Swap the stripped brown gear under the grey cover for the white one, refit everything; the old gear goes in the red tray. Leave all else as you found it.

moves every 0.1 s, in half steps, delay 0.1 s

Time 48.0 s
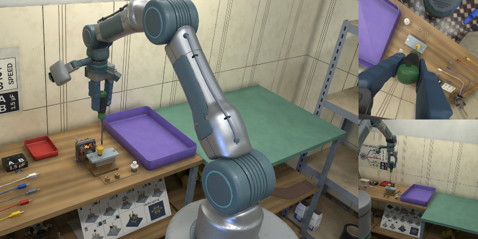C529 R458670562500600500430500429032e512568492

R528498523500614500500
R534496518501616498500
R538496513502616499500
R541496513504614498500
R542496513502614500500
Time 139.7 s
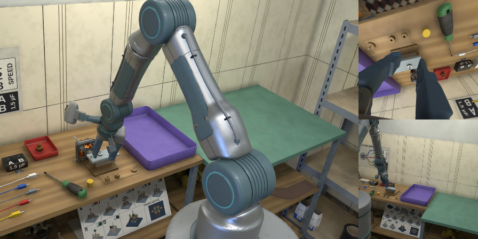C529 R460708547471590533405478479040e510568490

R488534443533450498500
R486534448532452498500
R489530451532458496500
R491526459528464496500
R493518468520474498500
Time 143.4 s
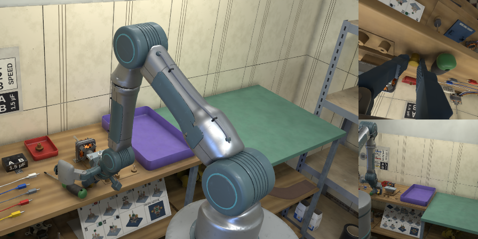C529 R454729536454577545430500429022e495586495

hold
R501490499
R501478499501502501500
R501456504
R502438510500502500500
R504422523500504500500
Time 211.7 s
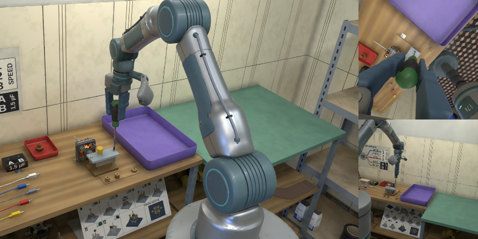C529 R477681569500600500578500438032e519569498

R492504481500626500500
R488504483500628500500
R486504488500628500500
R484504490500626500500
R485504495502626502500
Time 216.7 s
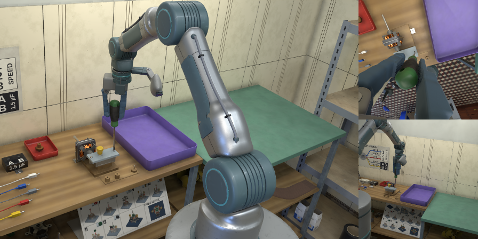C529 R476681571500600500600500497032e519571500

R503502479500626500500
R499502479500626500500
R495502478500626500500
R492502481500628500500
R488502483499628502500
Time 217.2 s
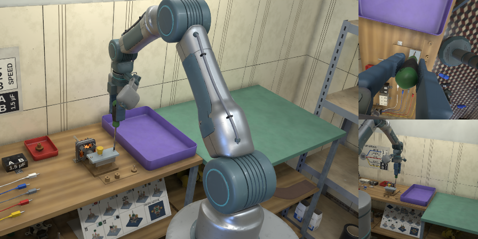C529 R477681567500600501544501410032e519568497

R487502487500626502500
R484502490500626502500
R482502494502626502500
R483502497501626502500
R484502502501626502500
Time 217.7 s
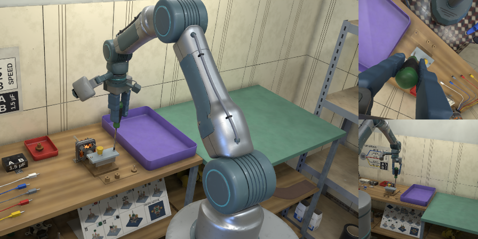C529 R473681565501600500438501421032e517568496

R485502505502626501500
R488502510504628502500
R491502510504628501500
R495502514504626502500
R499502515502626502500
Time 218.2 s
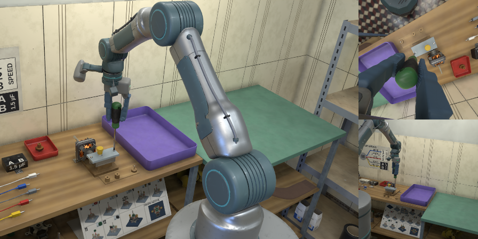C529 R469681567501600500402501521032e515571498

R502502514503626501500
R505502514502628499500
R511502512503628500500
R513502509503618499500
R510502503502576499500
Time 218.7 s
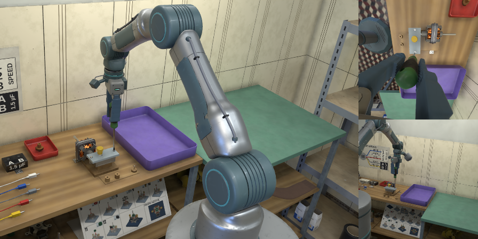C529 R470681571500600499476501597032e515574500

R504502498502532498500
hold
hold
R502492498
R500486496500494500500
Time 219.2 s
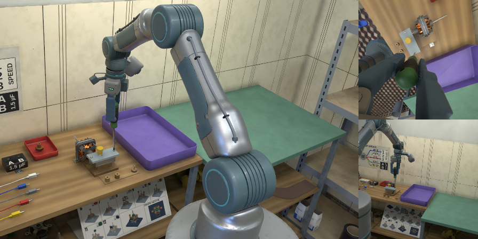C529 R471681572500600500509500600032e516573500

R493488493500452500500
R489498485500404500500
R491502482500380500500
R495500480500376500500
R501496480499376502500
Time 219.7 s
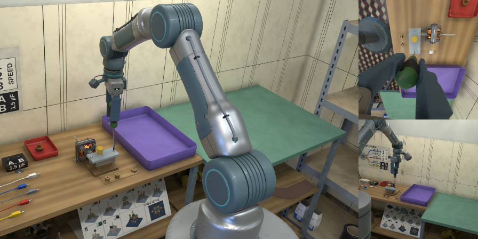C529 R469681570501600500455500589032e515573499

R504496480499376502500
R507496480498376501500
R509496481498376501500
R513496485498376500500
R516496488498376500500
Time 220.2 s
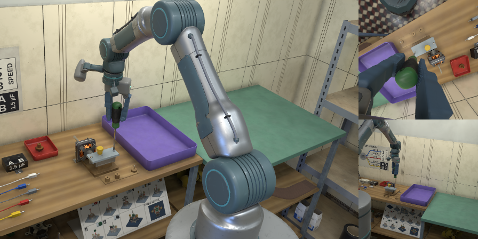C529 R470681566500600501400500499032e516569497

R519496490498376500500
R521496495498376499500
R520496498498376499500
R518496504498376501500
R515498508498376501500
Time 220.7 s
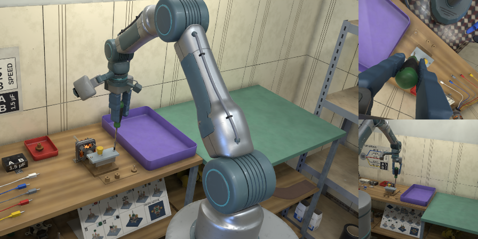C529 R474681565500600500457500410032e518567496

R513498511500376500500
R510498512500376500500
R507496514500376500500
R504496515500376500500
R499496514501376498500
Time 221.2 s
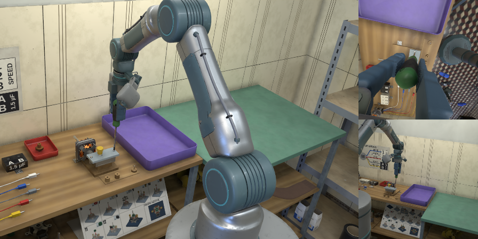C529 R477681568500600499561500421032e520568498

R493498514502374499500
R489498510502382499500
R493504504500424500500
R498508498500478502500
R507508492502540500500
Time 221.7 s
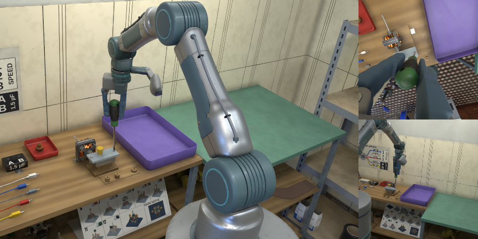C529 R476681572500600500600500508032e518571500

R511506487502586500500
R510506484502610500500
R507506482500614498500
R501506480499614498500
R497506481500608500500
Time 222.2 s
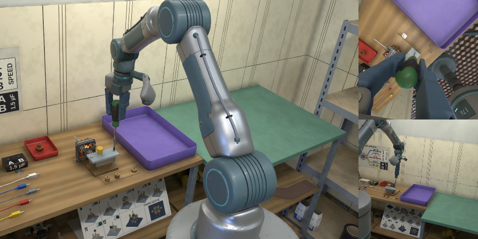C529 R477681570500600501583501444032e519569499

R497506486500570500500
R500506493
R502506496499506502500
hold
hold
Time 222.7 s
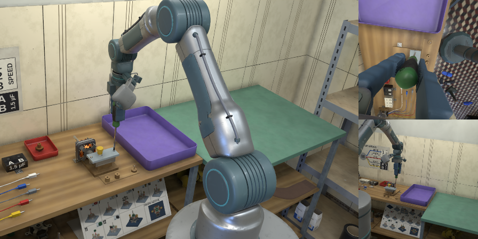C529 R477682568500600500546500411032e519569498

hold
R501506494500518500500
R500506491500534500500
R501506489501542498500
R500506489500542500500
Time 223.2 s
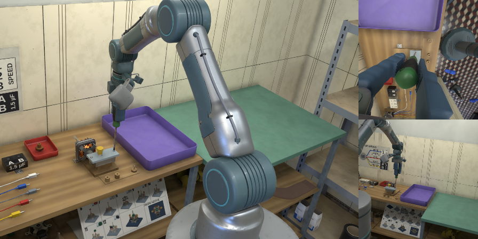C529 R477682567500600501535501406032e519568497

R498506491500542500500
R498504491498542500500
R497504491498544500500
R497504490500544500500
R496504490500542500500
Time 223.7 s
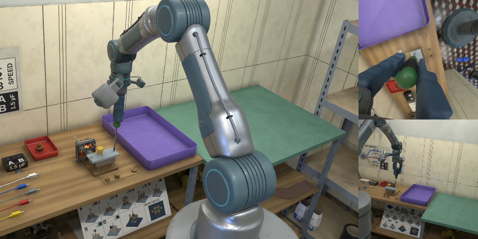C529 R476682566500600501500501400032e519568497

R495504492500542500500
R497504492498542500500
R496504493498542500500
R496504493500542500500
R495504493500544500500
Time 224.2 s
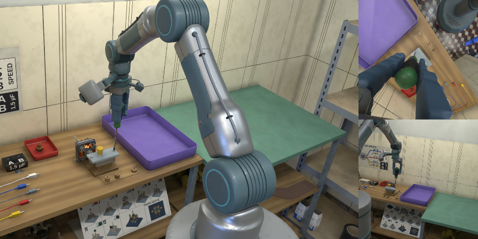C529 R475682565500600501464501407032e518568496

R495504494498544501500
R495504496498542501500
R494504494498542501500
R494504495498542501500
R496504495500544503500
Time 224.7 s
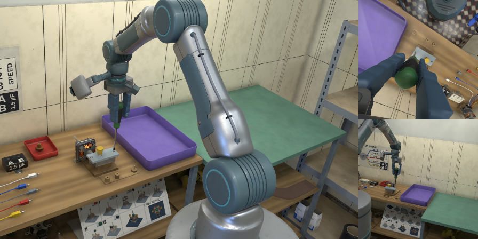C529 R473682565501600501433501426032e517568496

R496504496500544503500
R495504496500544503500
R494504498499540502500
R495504497499532502500
R497504496499522502500
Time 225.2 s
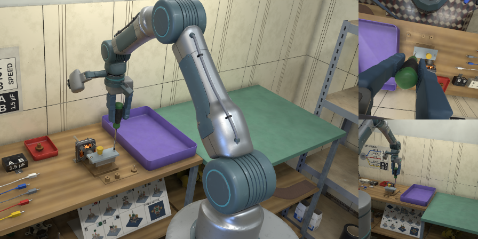C529 R472682565501600501411501454032e516569496

R497504496499518502500
R499504497499516502500
R499504497499516502500
R499504497499518502500
R499504497499518502500
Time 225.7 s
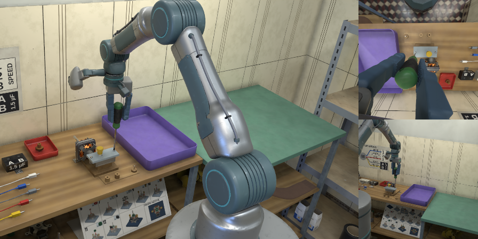C529 R471682565501600501405501468032e516569497

R499504497499516502500
R499504498501516502500
R499504498501518502500
R499504496499518502500
R501496496500498500500
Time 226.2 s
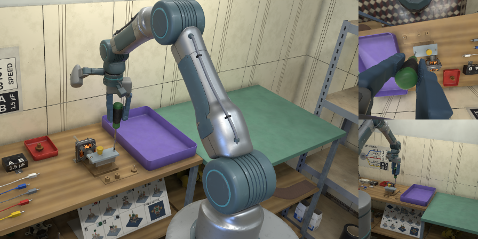C529 R471682566501600501402501480032e516570497

hold
hold
R501496496500500500500
hold
R500498498
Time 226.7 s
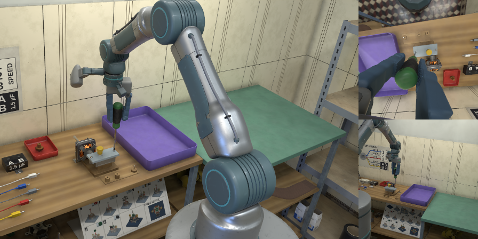C529 R471682566501600501402501478032e516570497

R502502499500502502500
R502502499499508504500
R500504498500520502500
R498504500500530500500
R496504499500532500500
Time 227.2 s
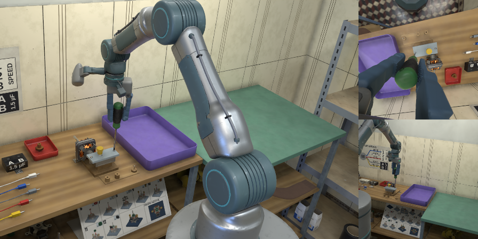C529 R471682566500600500401500487032e516570497

R498504498500528502500
hold
R500504496500508502500
R500496498500500500500
hold
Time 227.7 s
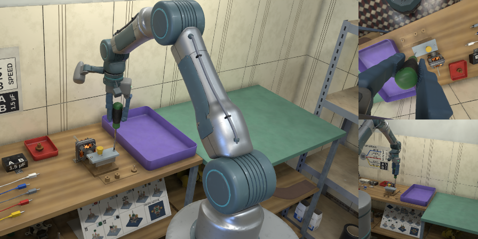C529 R470682566500600500400500500032e516570497

hold
hold
hold
R500484496
R500472496
